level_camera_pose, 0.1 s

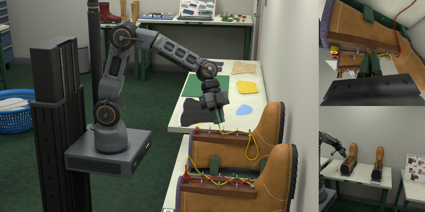R 220 610 1424, 22 86 -46, 90 0 43, 6. Base. Camera 799, 0 36 93, 100 0 0
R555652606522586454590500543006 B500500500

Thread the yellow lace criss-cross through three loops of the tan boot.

R555653604531586460579500561000
